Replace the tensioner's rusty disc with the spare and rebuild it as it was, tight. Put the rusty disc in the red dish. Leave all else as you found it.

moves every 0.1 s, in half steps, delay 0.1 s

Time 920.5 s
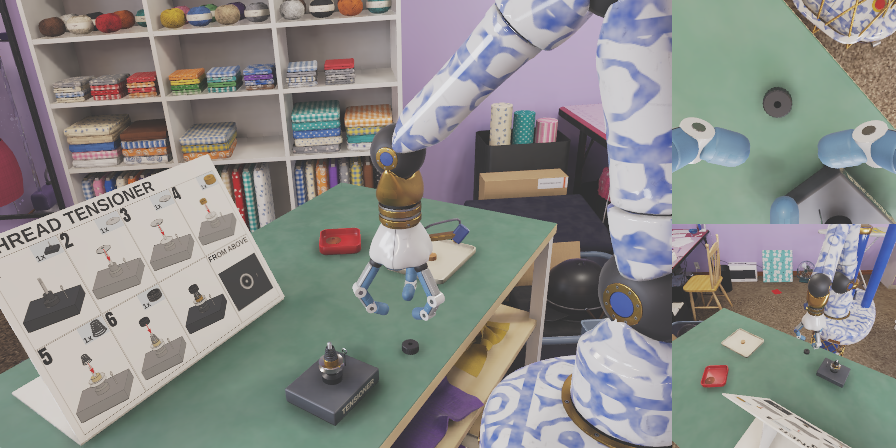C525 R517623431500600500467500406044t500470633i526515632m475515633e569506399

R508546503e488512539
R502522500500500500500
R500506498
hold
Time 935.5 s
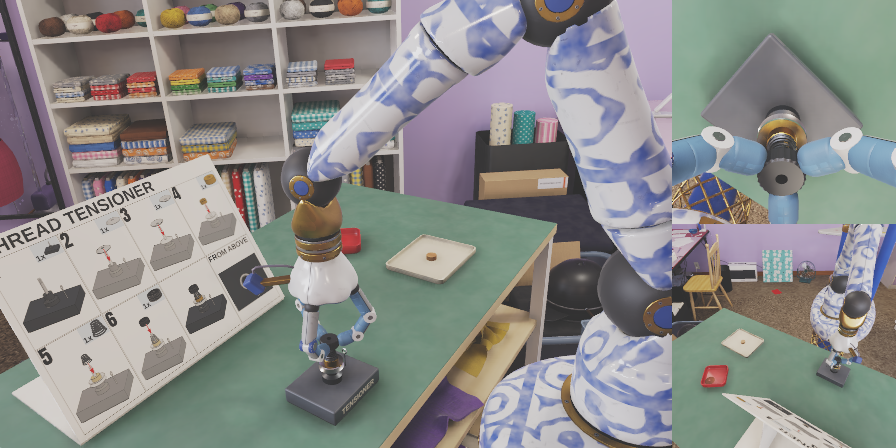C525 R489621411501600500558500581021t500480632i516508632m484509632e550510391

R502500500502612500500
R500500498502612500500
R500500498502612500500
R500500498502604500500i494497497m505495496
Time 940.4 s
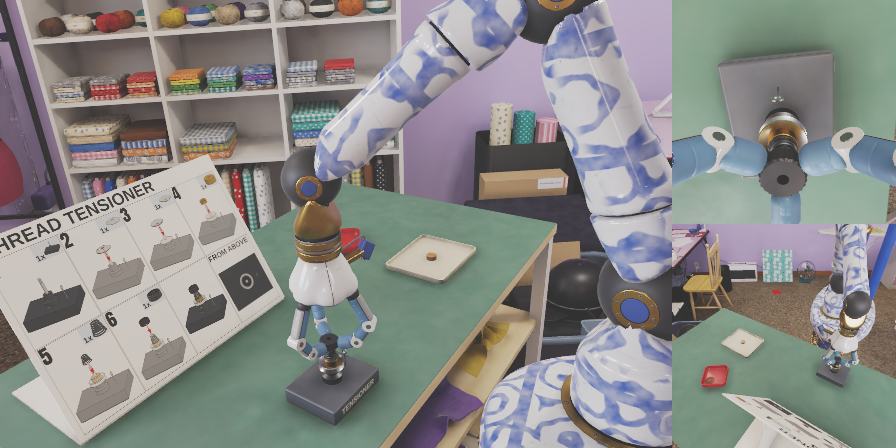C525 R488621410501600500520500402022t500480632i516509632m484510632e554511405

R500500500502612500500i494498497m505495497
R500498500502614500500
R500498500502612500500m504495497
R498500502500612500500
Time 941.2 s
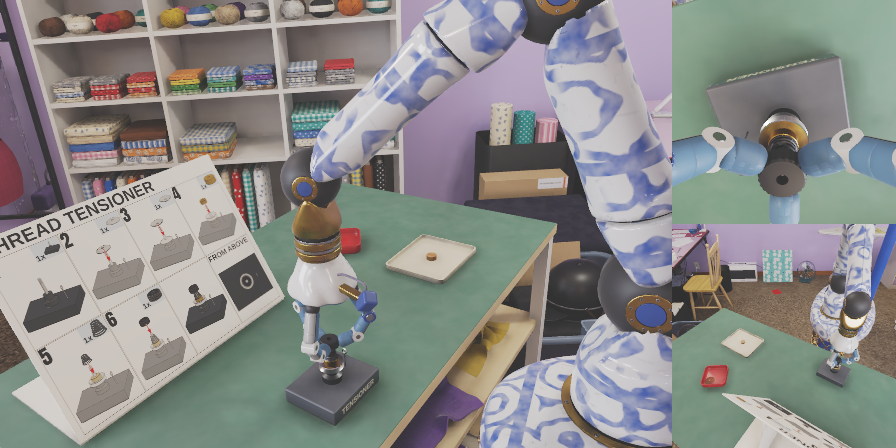C525 R488621410501600500400501494021t500480632i516509632m484510632e552510398

R500500502502612500500
R500500502502612500500
R500500502502614500500
R502500502502614500500
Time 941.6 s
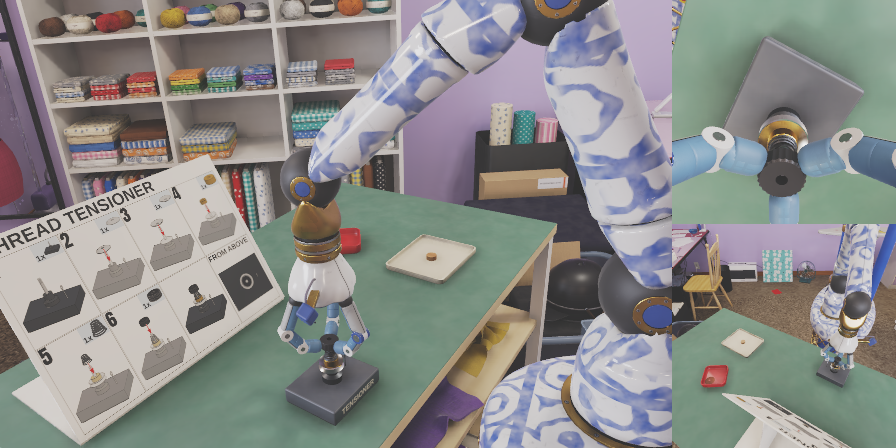C525 R488621410501600500430501571021t500480632i516509631m484509632e551510395

R502500502502612500500
R502500502502610500500
R502500500502612500500
R502500500502614500500
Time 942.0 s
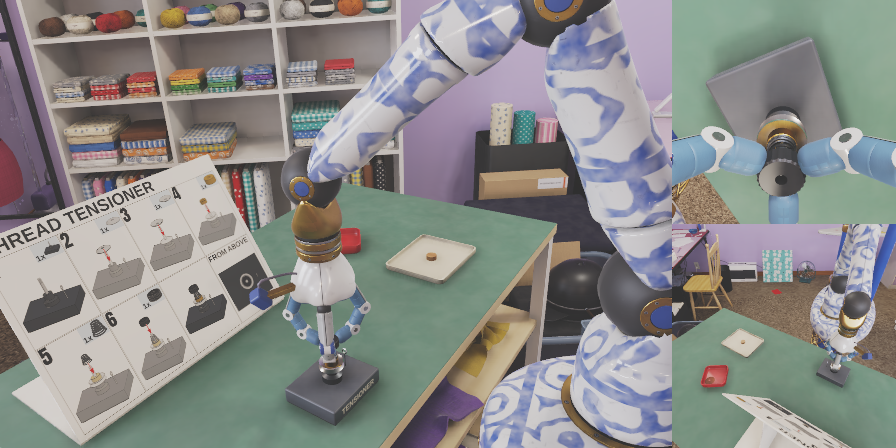C525 R488621411501600500519500598021t500480632i516509631m484509632e551510392

R502500500502612500500m504495497
R502500500502612500500
R502500500502610500500
R502500498502612500500
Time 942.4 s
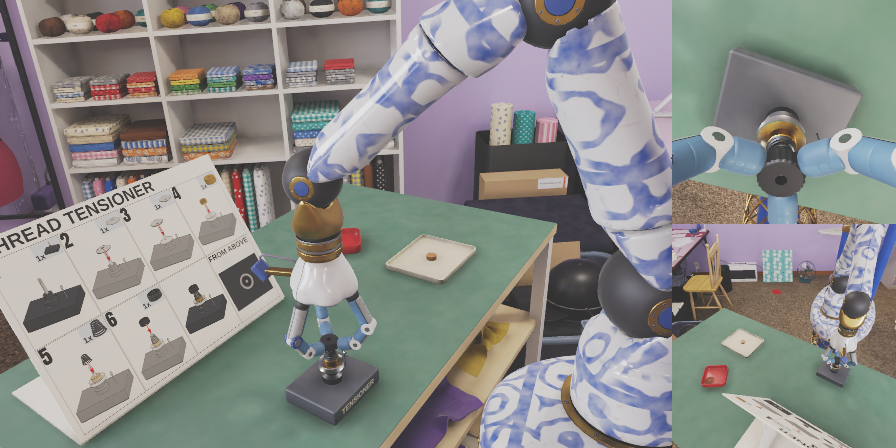C525 R489621411500600500581500559021t500480632i515509631m483509632e550510390

R500500498502612500500
R500500498500604500500
R500500500500564500500
R500500500500524498500
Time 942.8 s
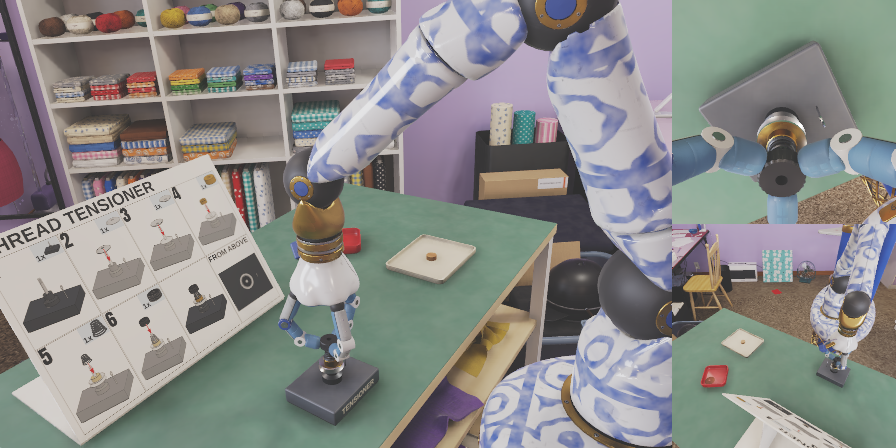C525 R489621410500600499599500485021t500480632i515509631m483509632e549510387

hold
Ri496497498
R500498500500498500500t500503498i497498498m504496497
R500500500500496500500t500501499i499499499m501499499
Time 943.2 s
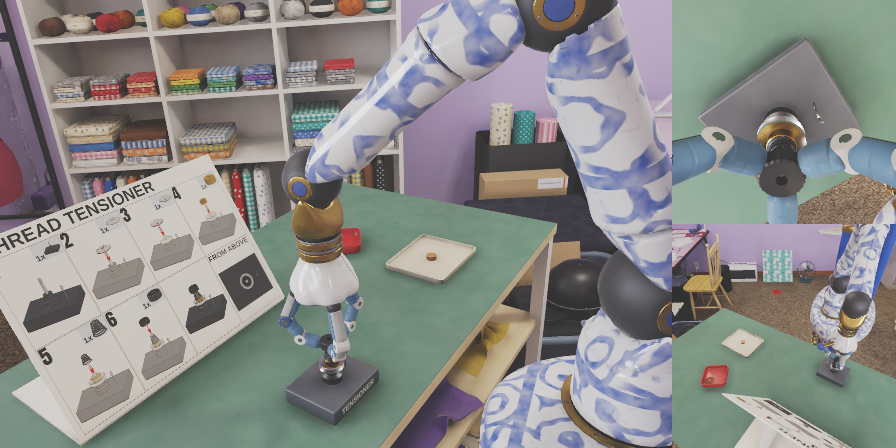C525 R489621410501600500598499480022t500480632i516509632m483509632e549510386

R500500500500488500500t500499500i500501500m499500500
R500500500500448500500t500499500i501501500m499501500
R500500500498406500500t500498500i502501500m499501500
R500500500498388500500m499501500
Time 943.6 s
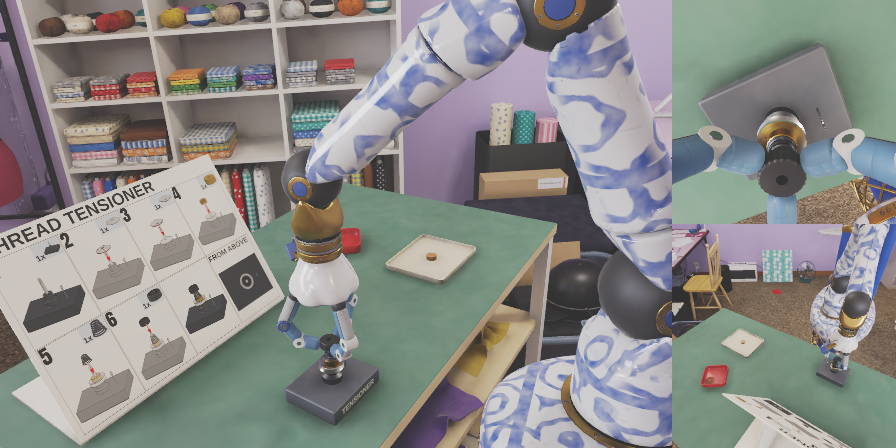C525 R489621410501600500600499509025t500479632i516510632m482509632e549510387

R500500502498386502500
R500498502498384502500
R500498502498382500500
R498500500498384500500e504500520
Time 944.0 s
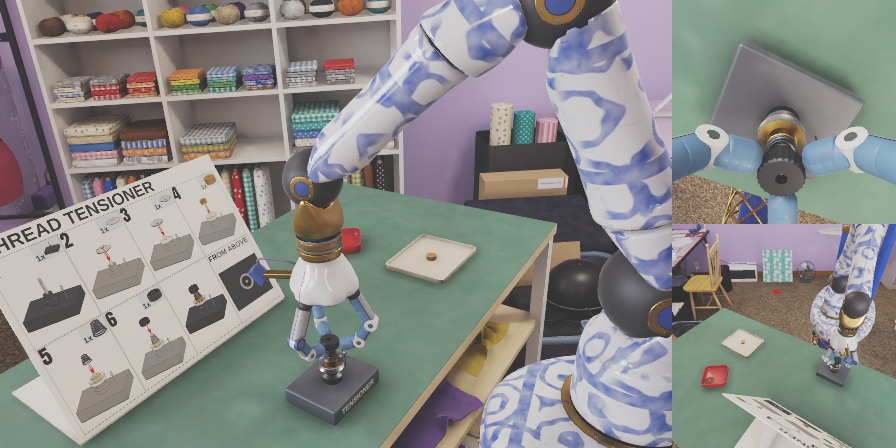C525 R489621411501600500548500588027t500477632i518510632m481510632e550510391

R498500500498384500500i501501500m499501500
R500500502498384500500
R500500500498384500500i502501500
R498500500498384500500t500500501i501501501
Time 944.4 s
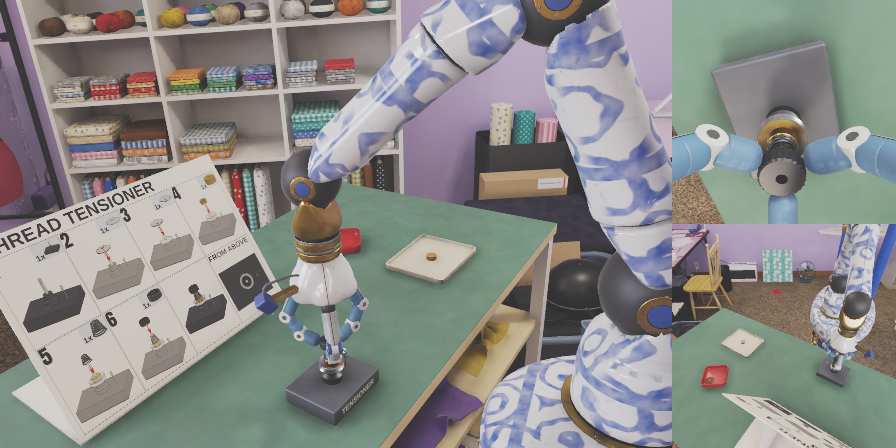C525 R488621411501600500462500592029t500477632i519511632m480511632e551510394

R498498500496384500500
R500500500496384500500
R500500498498384502500
R500500498498384502500
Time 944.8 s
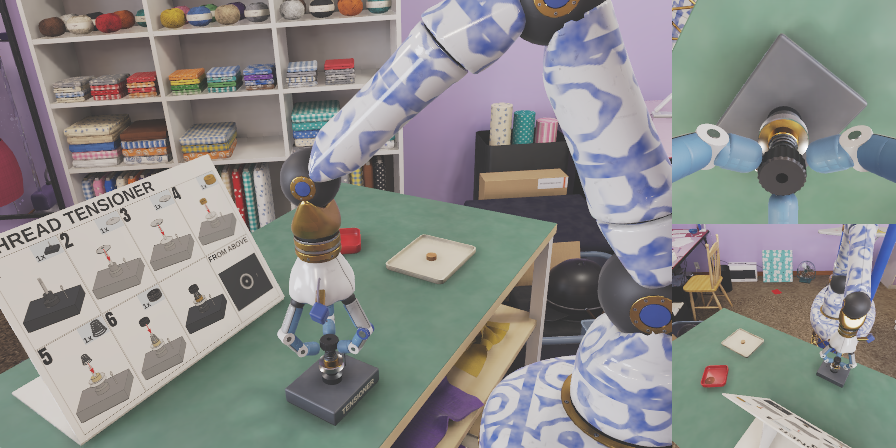C525 R488621411501600500408501540029t500477633i520512633m480511632e551510397

R500500500498384500500
R500500500498384500500
R500500498498384500500
R502500498498384500500
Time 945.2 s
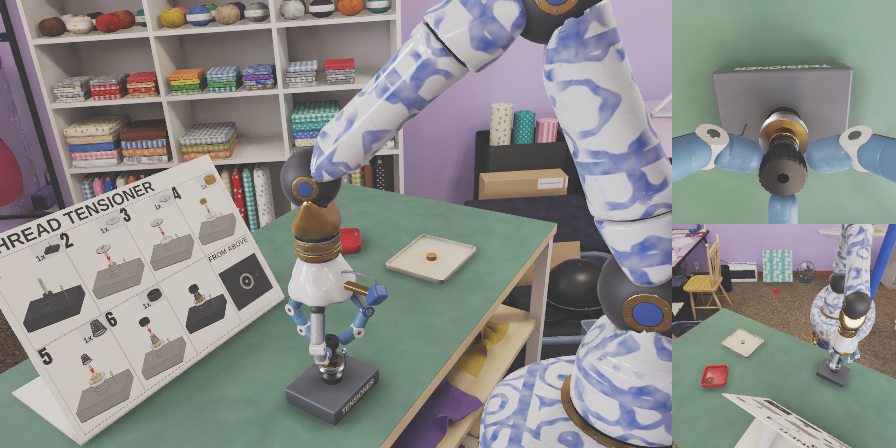C525 R488621410500600499411500454029t500477633i520512633m480511632e552511399

R502498500500384500500
R502498500498384500500
R502500500498384500500
R500500500498384502500
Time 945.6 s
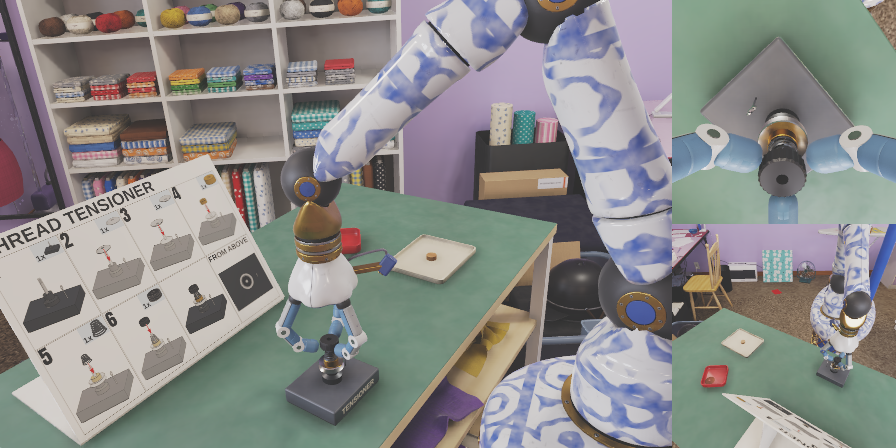C525 R488621410501600500480500402029t500477633i520512633m480511632e553511403

R500500500498384502500
R502500500498384500500
R502500500498392500500
R500500502500434500500
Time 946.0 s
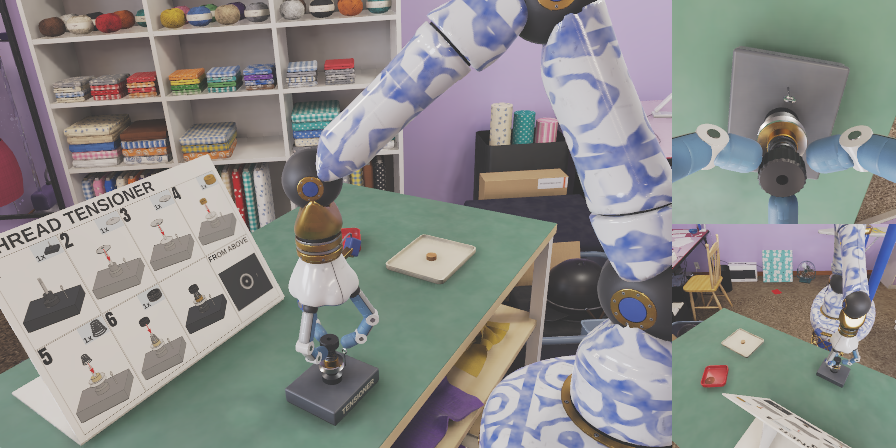C525 R489621410501600499570499428029t500477633i520512633m480511632e555512408

R500500500500478500500
hold
hold
R500498500500504500500t500503500i498498500m502499500
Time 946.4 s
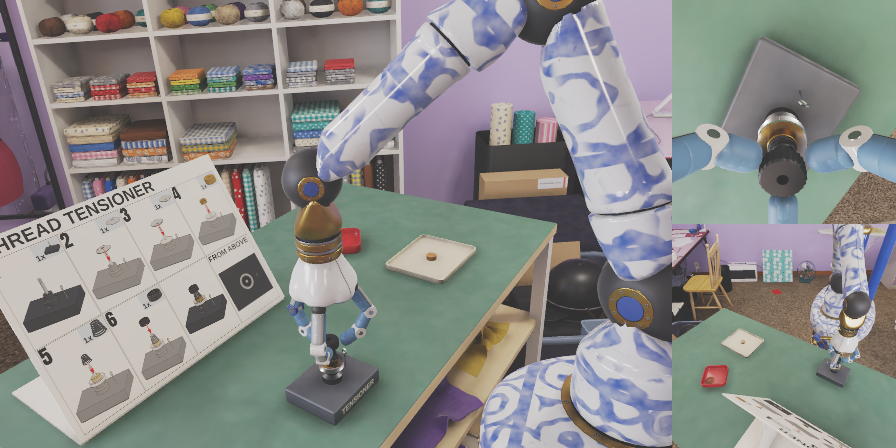C525 R489621410501600500577499436029t500477633i520512633m480511632e555512408

R500500500500512500500t500505500i496497500m504498500
R500500500500530500500t500505500i496497500
R500500500502550500500t500499500i495497500m504498500
R500500500502576500500t500500499i498499499m501500499
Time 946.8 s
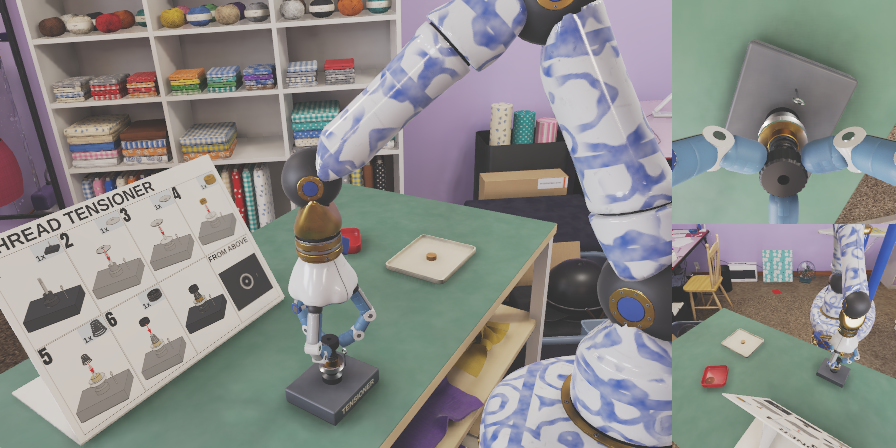C525 R488621410501600499565499424024t500480633i517510633m483510633e555512408

R500500500502600500500t500503498i496498497m504498498
R500500500502610500500t500506497i493497495m506496496
R500500500502612500500t500506497i492496495m507495496
R500500500502612500500
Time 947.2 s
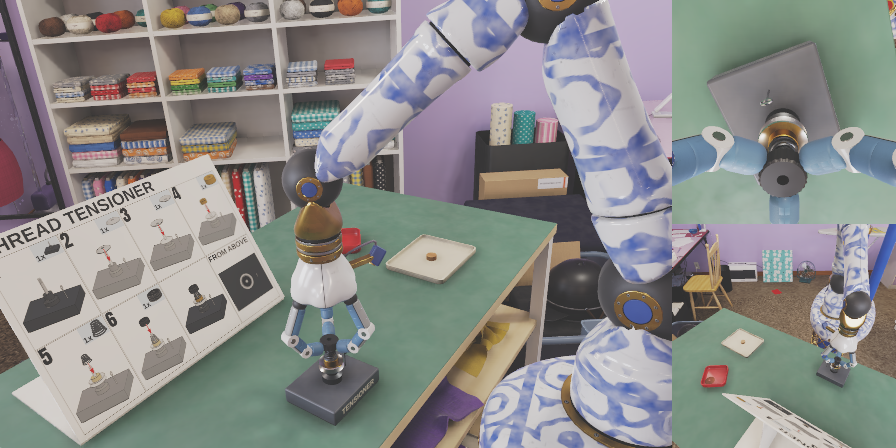C525 R489621410500600500495500400022t500480633i516509633m483510632e554511404

R498498500500612500500i493496496m506496496
R498498500500610500500
R500498502502612498500
R500498502502612498500
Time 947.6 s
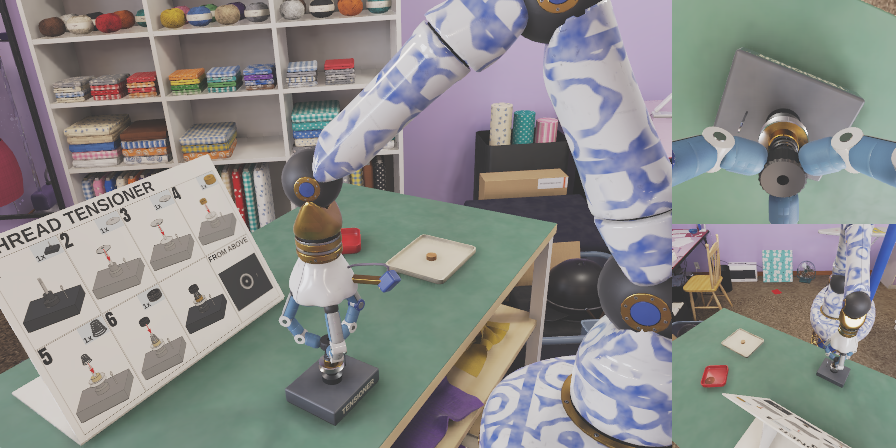C525 R488621410500600500422500437022t500480633i516509633m484509632e553511400

R500498502502612500500
R500498502502612500500
R500500502502610500500
R500500502502610500500
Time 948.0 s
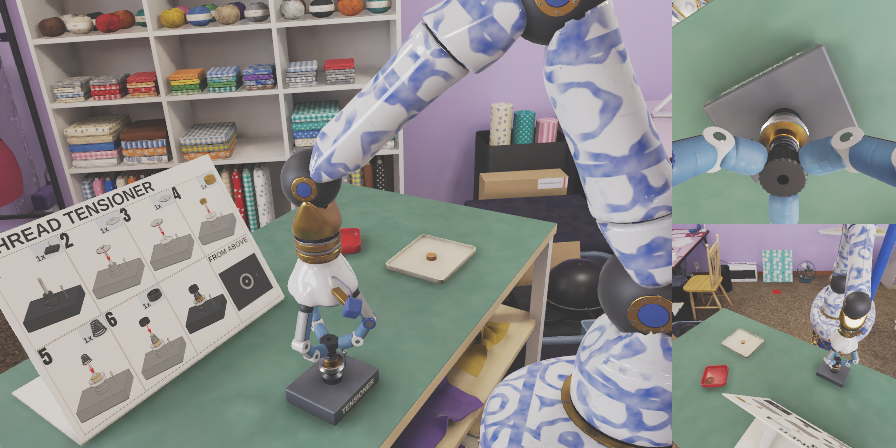C525 R488621410501600500402501518022t500480633i516509633m484509632e552510397

R500498502502612500500
R500498502502612500500
R500498502502610500500
R502498502502612500500
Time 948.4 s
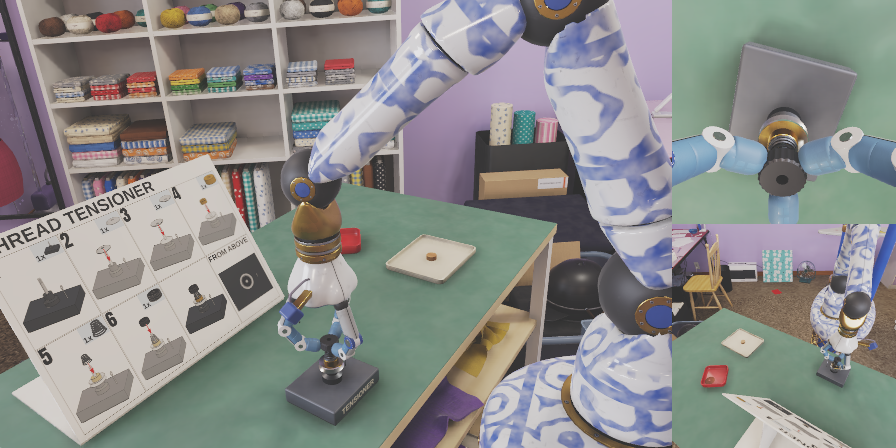C525 R488621411501600500448500585022t500480633i516509633m484509632e551510394

R502500502502612500500
R502500502502612500500
R502498500502612500500
R502498500502610500500
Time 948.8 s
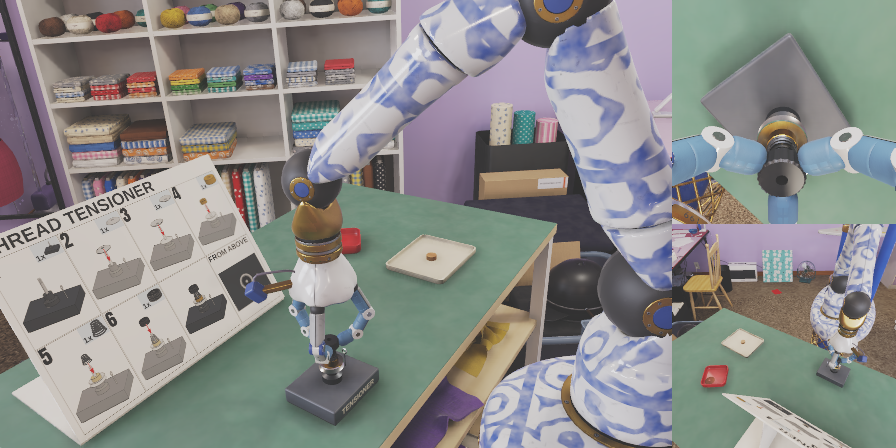C525 R488622411500600500540500592022t500480633i516509632m483509632e550510391

R502500500502610500500
R502500500502612500500
R502498500500612500500
R502498500500612500500e499500494
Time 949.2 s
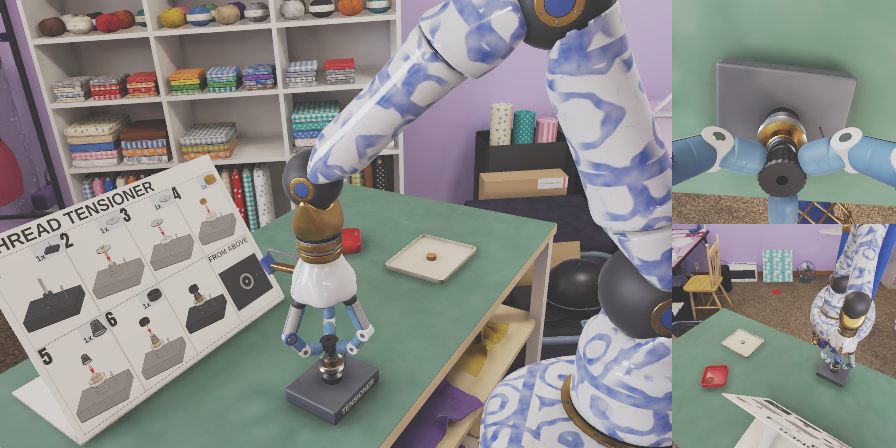C525 R489622411500600500595500531022t500480633i516509632m483509632e550510388

R502500498502604498500i494497496m505496496
R500498498502564498500
R500498500500522500500
hold
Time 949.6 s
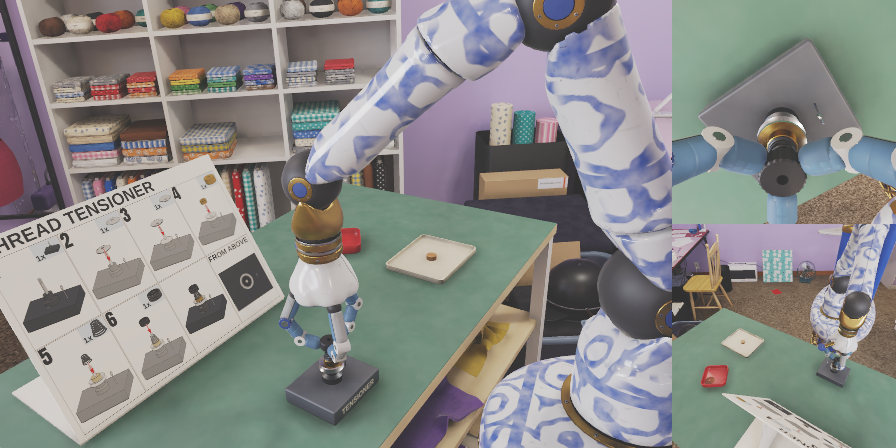C525 R489622410500600500598499481022t500480632i516509632m483509632e549510387

R502498500500500500500
hold
Rt500504498i496497497m505497497
R500498500500498500500t500501499i498499499m502499499
R500498500500488500500t500499500i501500500m499500500
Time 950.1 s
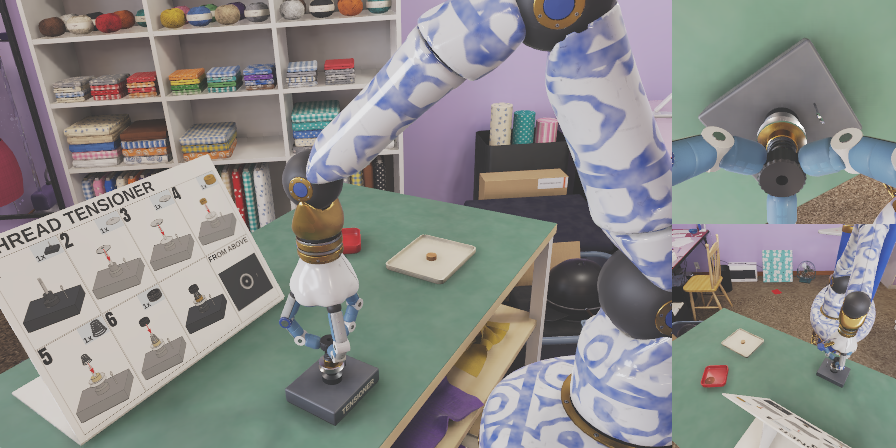C525 R489622410500600500598500481022t500480633i516509632m483508632e549510387

R502498500500448500500t500499500i501501500m499501500
R500500502498406500500t500498500i502501500m498501500
R500500502498388500500t500498500i502501500m498502500
R500500500498384500500
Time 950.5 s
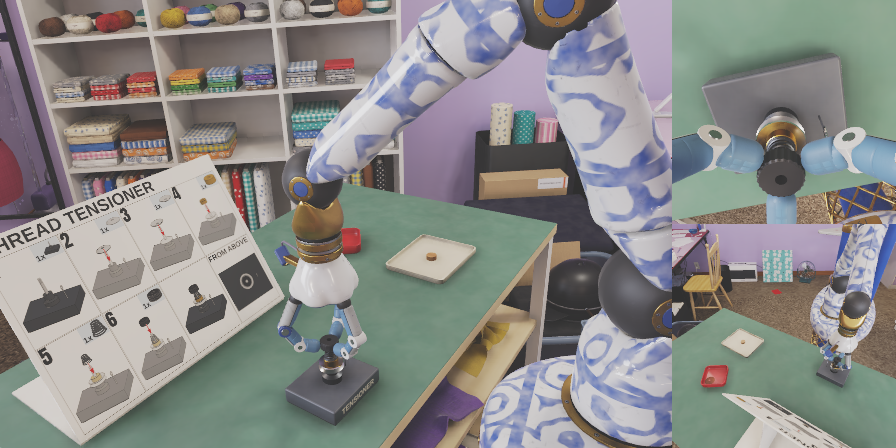C525 R489622411501600500596499529026t500478633i517510633m481509632e549510388

R500500500498382502500i502501500
R498500502498384502500m500501500
R500498502498384500500
R500498500498384500500
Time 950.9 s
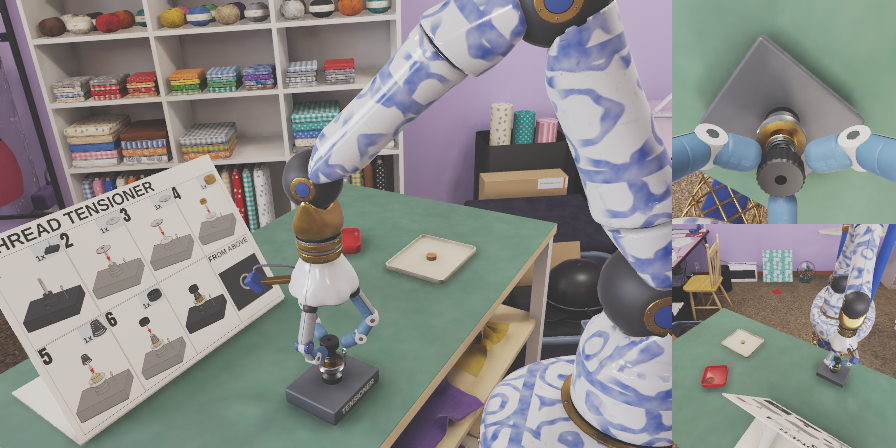C525 R489622411501600500527500596030t500477633i520511633m480511632e550510392

R498500500498384500500
R498500500498384500500
R498500500498384500500
R500500500498384500500
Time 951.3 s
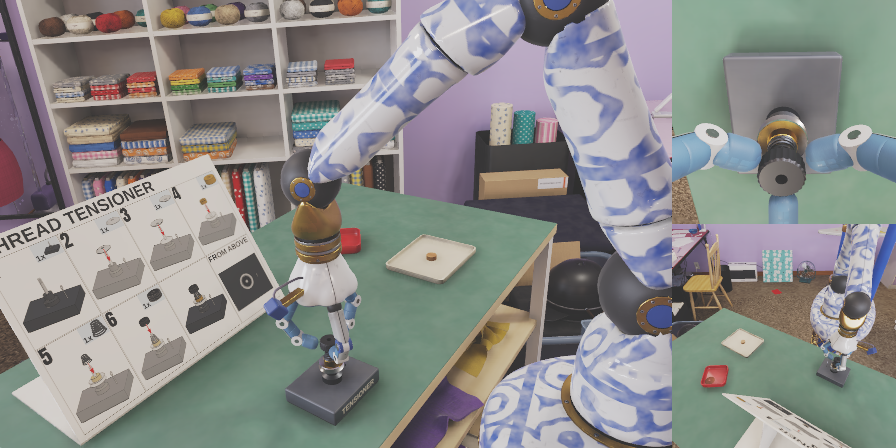C525 R488622411501600500452500588030t500477633i520511633m480511632e551510394

R500500500498384500500
R500500500498384500500
R500500500498384500500
R500500500498386500500
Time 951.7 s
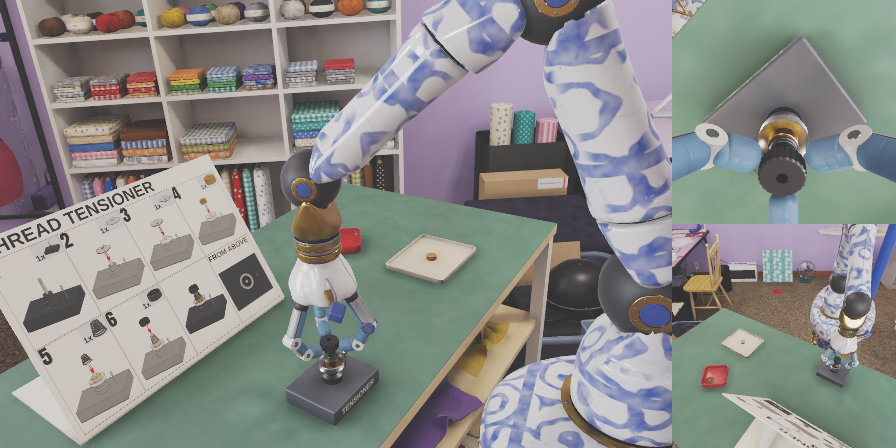C525 R488622411500600500400500507030t500477633i520511633m480511632e552510397

R500500498498384500500
R500498498498382500500
R502498498498384500500
R502500500498386500500
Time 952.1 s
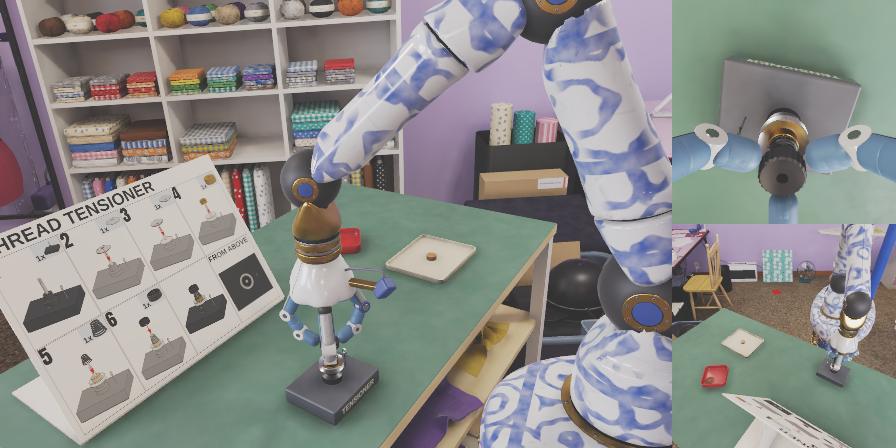C525 R488621410500600500432500427030t500477633i520511633m480511632e553511400

R502500500498384500500e506504525
R500500500498384500500
R502500500498384500500
R502500500498392500500
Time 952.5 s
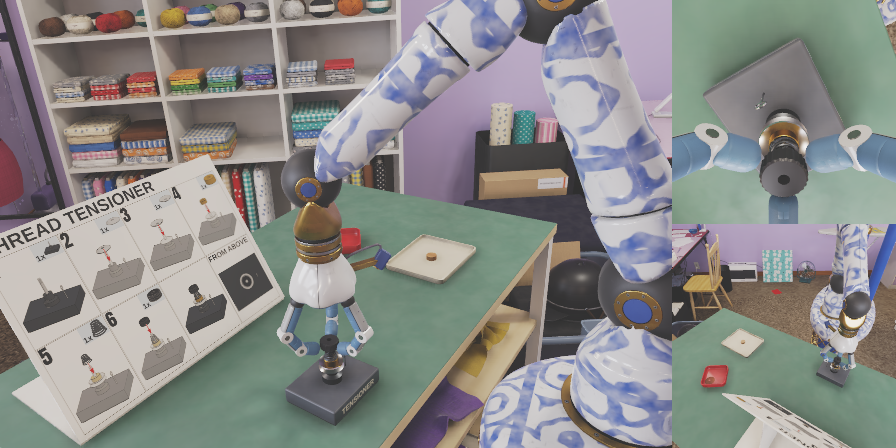C525 R489622410501600500513500401030t500477633i520511633m480511632e554511405

R502500500498434500500
R500498500500476502500
hold
hold
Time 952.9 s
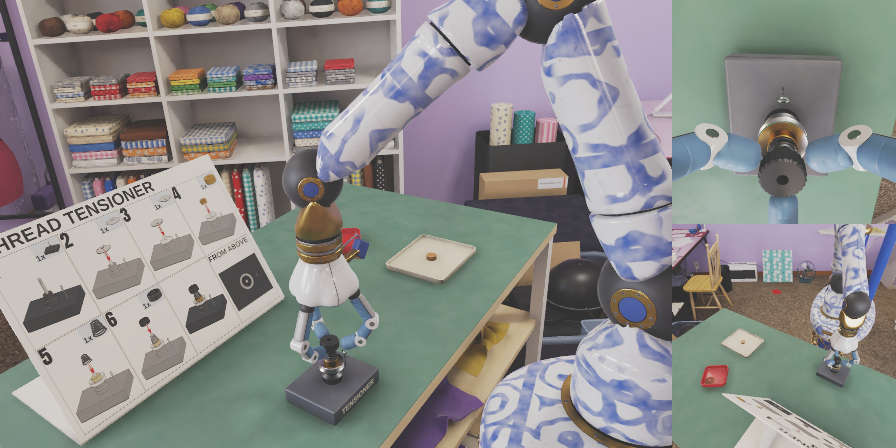C525 R489621410500600500542500409030t500477633i520511633m480511632e555511407

R500500500500506500500t500503500i497499500m502499500
R500500500500512498500t500506500i496498500m504498500
R500500500500528498500i496497500m504498500
R500500500500550500500t500499500i496497500m504498500
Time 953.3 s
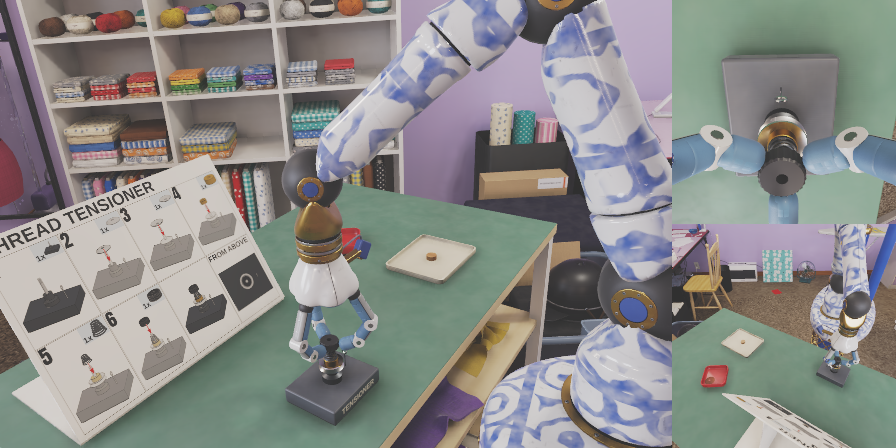C525 R489621410501600500535500406024t500480633i517510633m482510633e554511406

R500500500502576500500t500501498i497498498m502499498
R500500500502596500500t500505496i492496495m507496495
R498500502502602500500t500510494i488494491m511493491
R498500502502604500500t500510494i487493490m512492491
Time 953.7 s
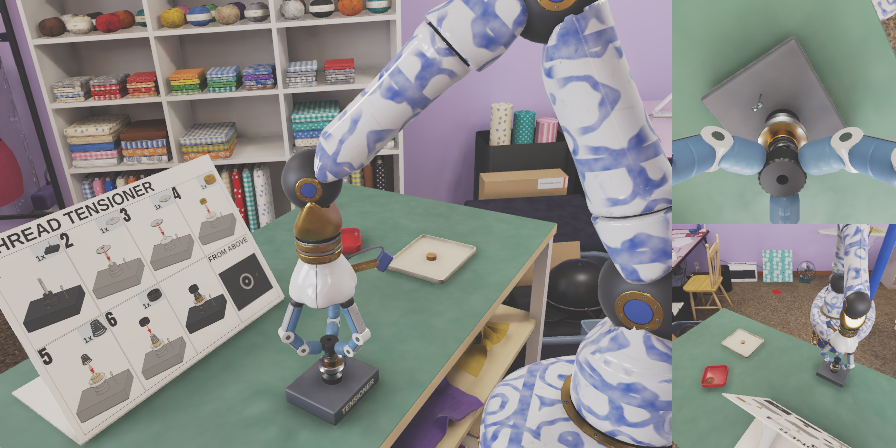C525 R488622410501600500466500406021t500481632i516509632m484510632e553511403

R498498500502606500500t500509495i487493491
R498498500502608500500m511492492
R498498502500608500500i488494492
R500498502500604500500
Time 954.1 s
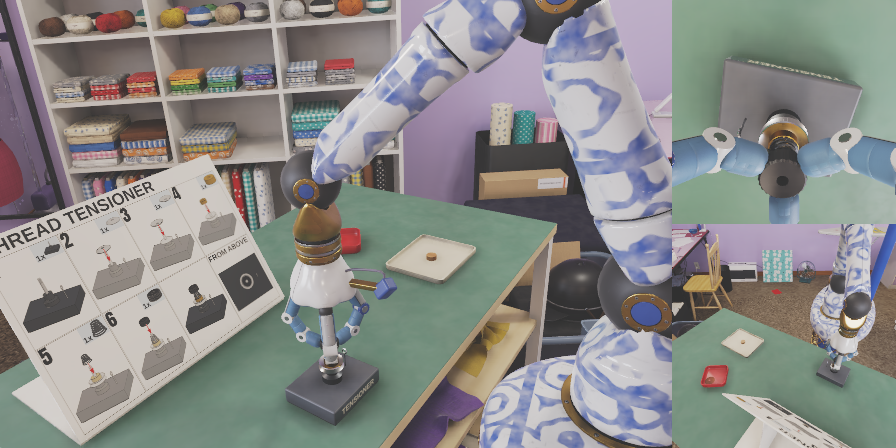C525 R488622410501600500413501451021t500481632i515508632m484509631e552511400

R500498502502604500500
R500498502502606500500
R500498502502606500500
R500498502502606500500
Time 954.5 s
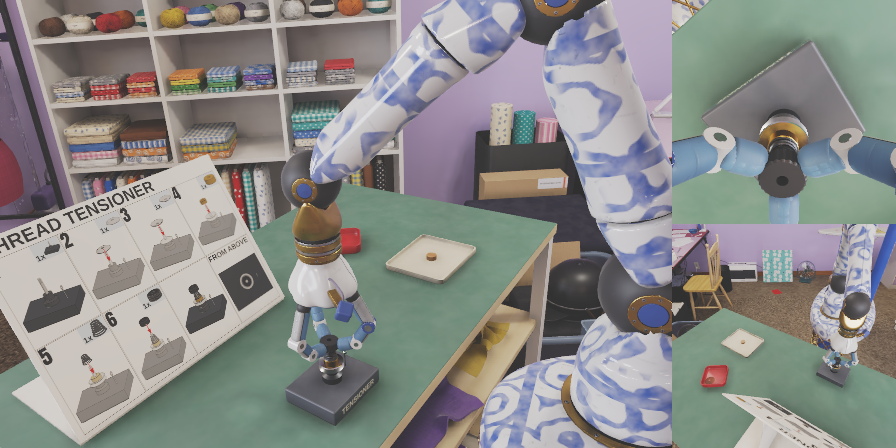C525 R488622410500600500404501529021t500481632i515509632m484509631e552510397

R500498502502606500500
R500498502502606500500
R502498502502606500500
R502498502502606500500
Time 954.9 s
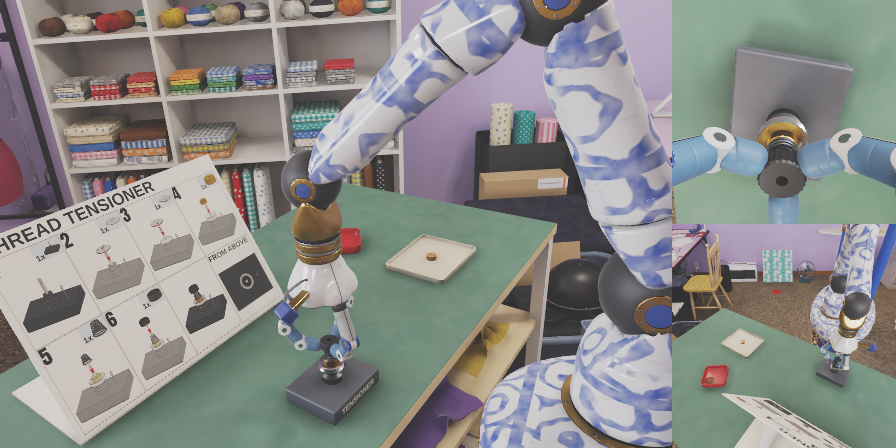C525 R488622411500600500464500593020t500481632i515509631m484509632e551510394

R502498502502606498500
R502498502502606498500
R502498500502606500500
R502498500502606500500
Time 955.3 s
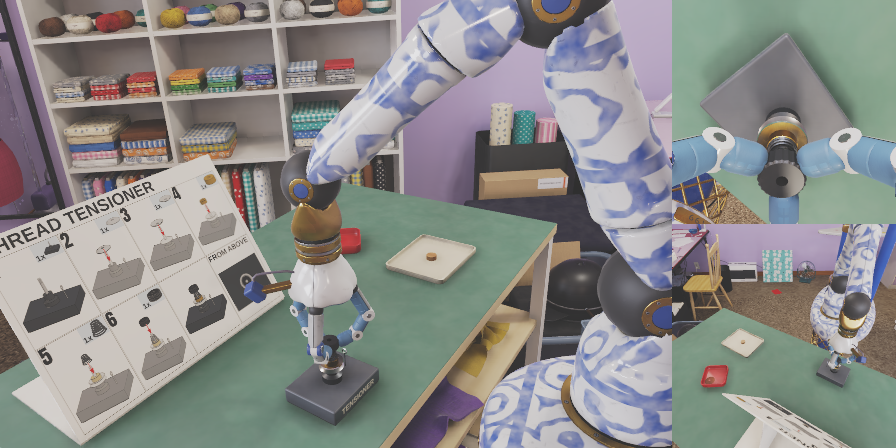C525 R488622411501600500533500594021t500481632i515508631m484509632e550510392

R502498500502600500500
R502498500502590500500
R502498500500580500500t500507496i489496494m508491493
R502498500500572500500t500508496i487497493m509489493
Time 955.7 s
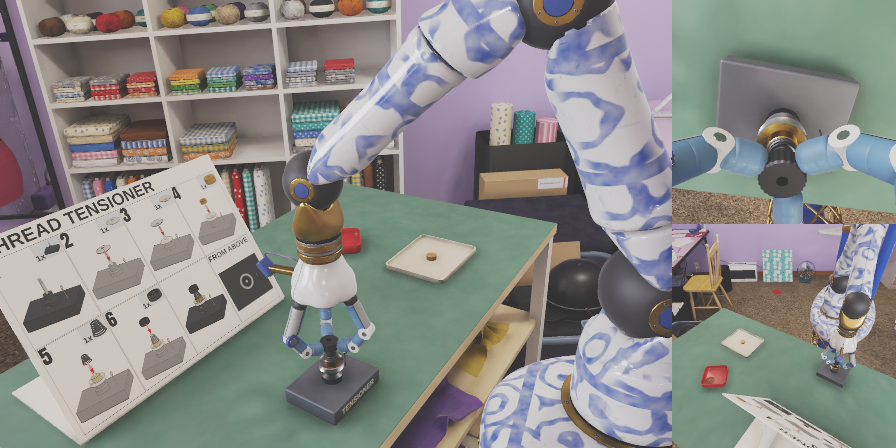C525 R488622411500600500587500549021t500481632i517506631m486512632e550510389

R502498500502566498500t500509495i486498492m509488492
R500498498502562498500m508487492
R500498500502560500500
R500498500500556500500
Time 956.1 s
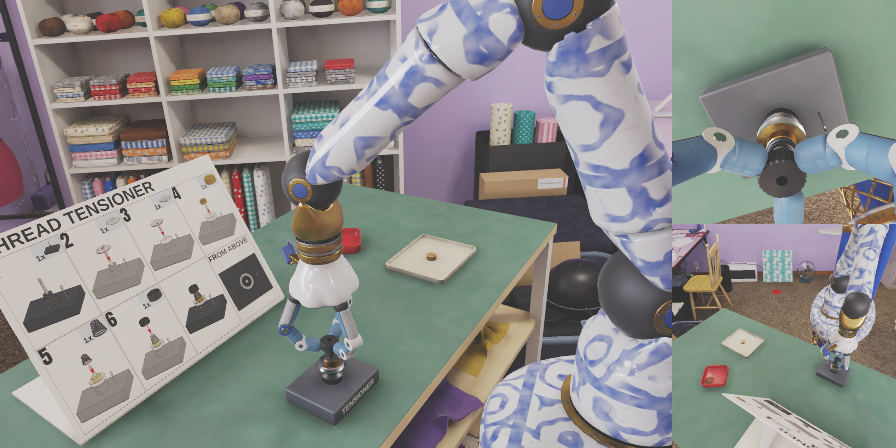C525 R489622411501600500600499502021t500481632i517506632m486512632e549510388

R500498500500536500500i485500492m508486491
hold
R500500500500492500500
Ri485501492m507485491
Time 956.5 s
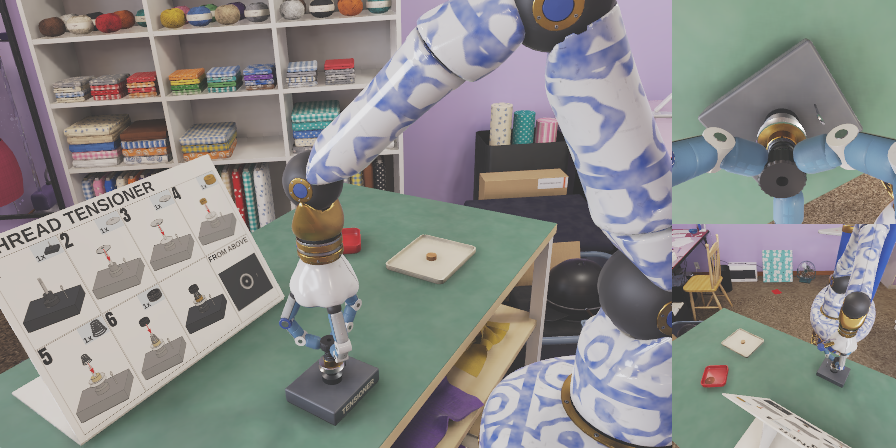C525 R489622410500600500598500482020t500481632i517506631m486511632e549510387

hold
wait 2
R500498500t500504498i493499497m505494496
R500498500500504500500t500501500i500499500m501500500
R500498500500506500500t500499500i501500500m500501500
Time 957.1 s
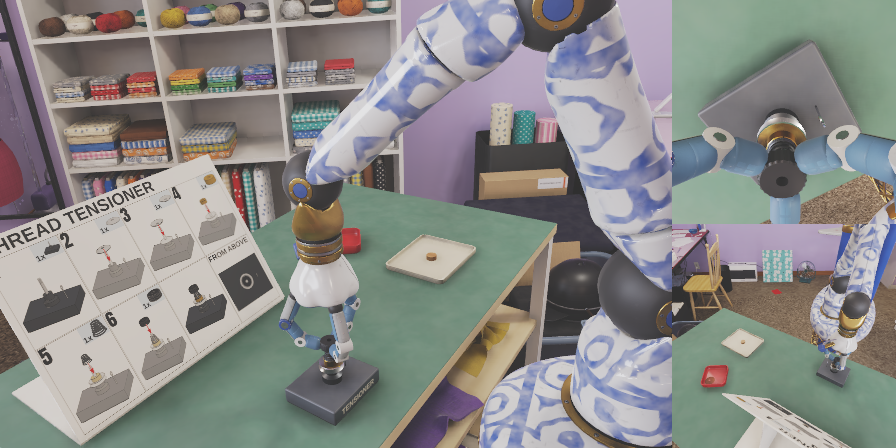C525 R489622410500600500599500485021t500481632i517506632m485510632e549510387

R500496500500506500500t500498500i501501500m499500500
R500482500t500498499i501502499m498500499
R502462500500498500500t500497499i501502499m497500499
R512440497502492502500t500492500i507507500m491503500
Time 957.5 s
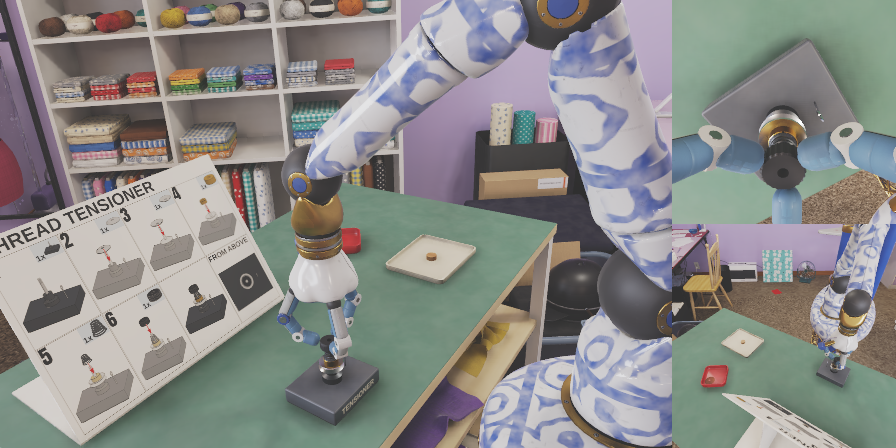C525 R489619410500600500598500483025t500478632i519507632m483512632e550510387

R525426494502488504500t500488504i511509504m487506504
R541434488505480509500t500487509i515511511m485508511
R554450485509472515500t500485513i515510513m485508513
R560454481509468517500i511507510m489506510
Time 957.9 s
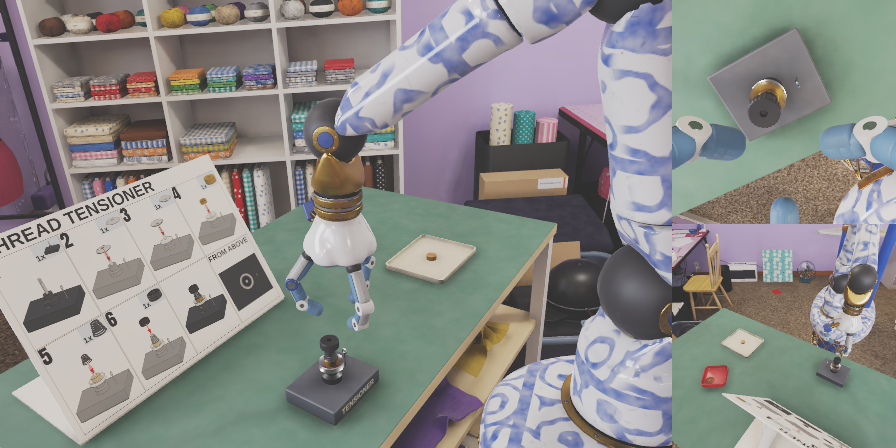C525 R497604408492600503600508498061t500462641i534519642m466520642e572504386

R564454482509468517500
R566456482511470517500
R564458482509472515500i500501501
R548466484507478511500t500498500
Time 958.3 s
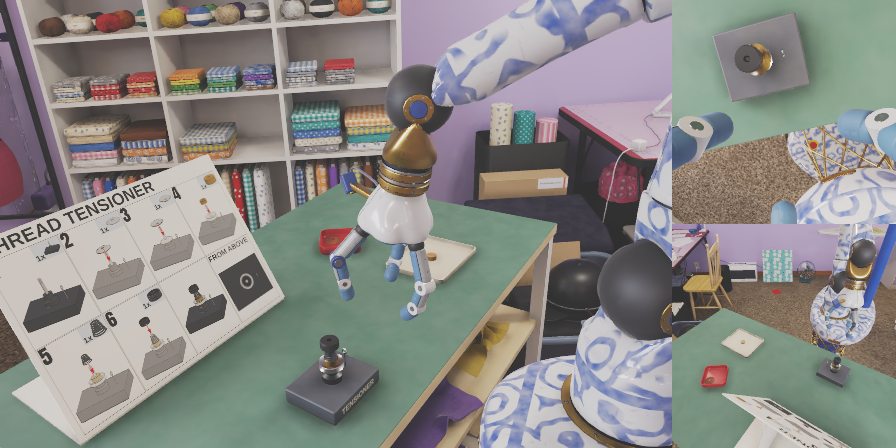C525 R509595405479597507596520520074t500457646i540522646m460523646e594505388

R529478491503484506500
R514490495502492502500
hold
hold
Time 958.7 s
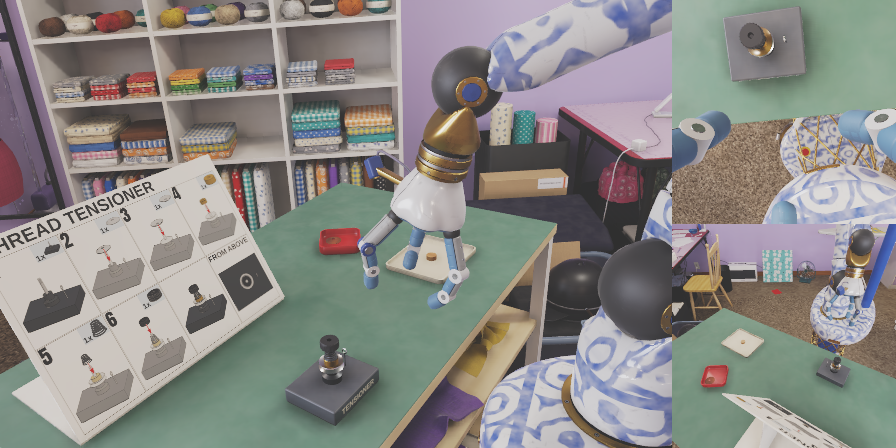C525 R515591403473596508593524529075t500455646i540523647m460523646e609508389

hold
hold
hold
hold
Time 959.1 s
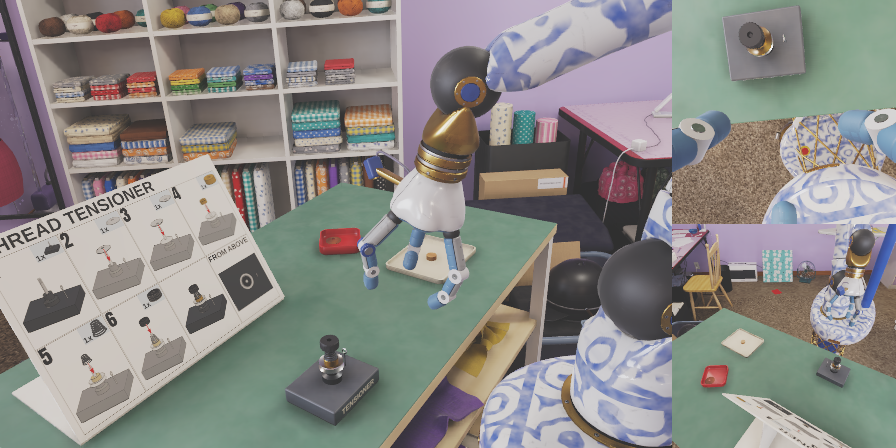C525 R515591403474596507593523529075t500455646i540523647m460523646e609508389

hold
hold
hold
hold
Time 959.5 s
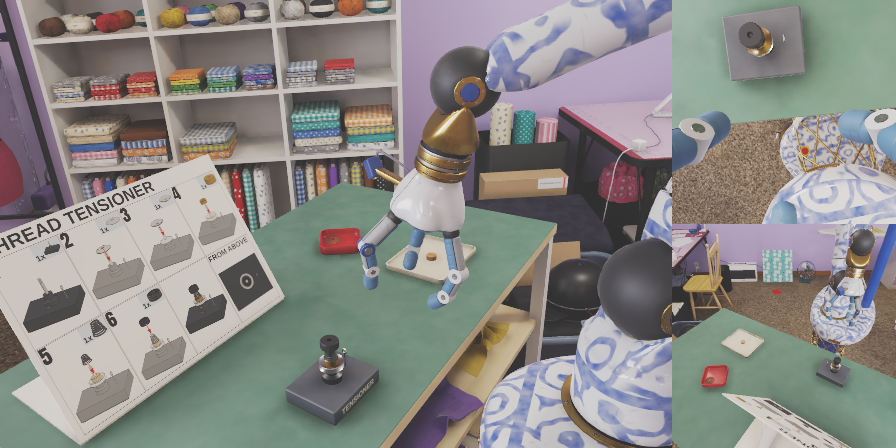C525 R515591403474596507593523529075t500455646i540523647m460523646e609508389

done
